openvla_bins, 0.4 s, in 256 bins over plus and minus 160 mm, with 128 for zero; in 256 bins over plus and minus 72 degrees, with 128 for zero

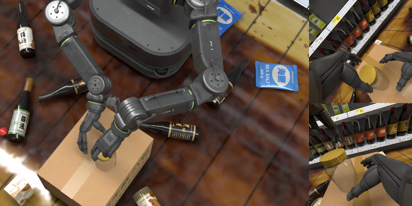R -194 140 1638, 39 87 30, -85 46 -27, 81, tips 13 -10 103, 18 89 104, 3 90 105, -11 90 102, -24 88 86. L -157 144 1533, -8 39 92, 75 -59 32, 72, tips 13 3 105, 20 -82 105, 5 -81 105, -8 -34 55, -18 -32 50. Camera 1846, 8 -39 -92

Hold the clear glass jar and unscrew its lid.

143 154 124 126 129 127 238 128 134 129 128 122 129 128 122 128 128 122 128 128 123 130 127 133 141 128 128 128 188 128 122 128 128 136 128 128 135 128 128 128 128 128 128 128
